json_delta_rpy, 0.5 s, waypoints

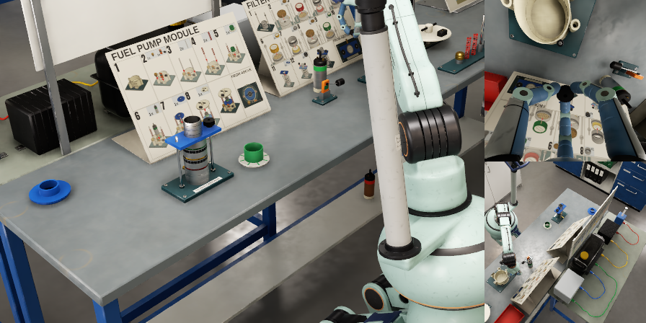R 480 -389 150, 1 0 -100, 24 97 0, 21, tips 0 -18 146, 16 9 146, -17 10 146. Base. Camera -765 1224 910, 64 -57 -51, -69 -72 -5

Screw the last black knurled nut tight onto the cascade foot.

{"arm": {"position": {"x": -12.6, "y": 88.2, "z": 72.8}, "rotation": {"roll": 0.4, "pitch": 0.6, "yaw": -3.5}, "grip": 0.04, "thumb": {"thumb_x": 0.0, "thumb_y": 12.1, "thumb_z": -5.9}, "index": {"index_x": -15.8, "index_y": -8.1, "index_z": -7.9}, "middle": {"middle_x": 16.0, "middle_y": -9.0, "middle_z": -9.0}}, "base": {"forward": 0.1, "left": 0.0, "turn_left": 0.0}}
